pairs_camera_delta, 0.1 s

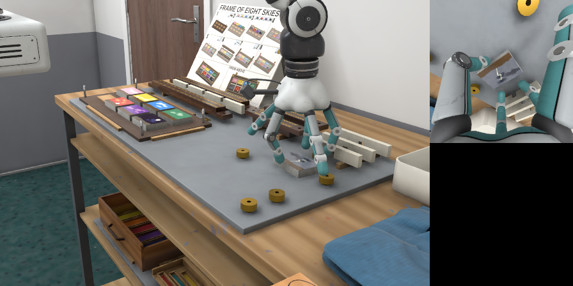R 162 15 864, 5 93 38, 89 -21 41, 72, tips 0 -44 147, 113 -36 129, 26 36 146, -26 36 146, -113 -37 129. Base. Camera 369, 0 -93 -36

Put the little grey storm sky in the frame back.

position x=+0 y=+6 z=+2 grip=+1 thumb thumb_x=+0 thumb_y=+0 thumb_z=+0 index index_x=-1 index_y=+0 index_z=+0 middle middle_x=+0 middle_y=+0 middle_z=+0 ring ring_x=+0 ring_y=+0 ring_z=+0 little little_x=+0 little_y=+0 little_z=-1
